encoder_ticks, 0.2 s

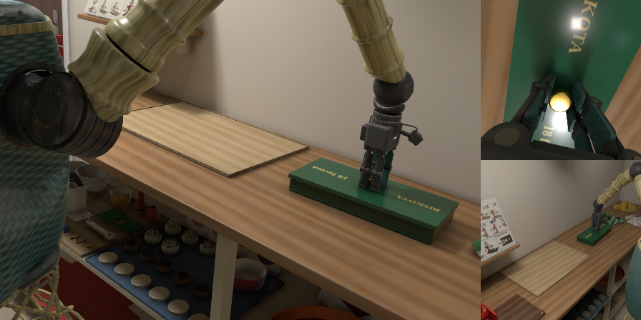R joints 154 28 -29 103 -14 -40 73, 597 -649 69, 0 0 -100, -98 18 0, 29. Torso joints 566. Base. Camera -545 -835 533, 84 40 -37, 46 -88 9
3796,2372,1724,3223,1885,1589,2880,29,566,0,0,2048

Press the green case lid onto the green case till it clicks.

3792,2373,1724,3222,1886,1590,2880,19,566,0,0,2048
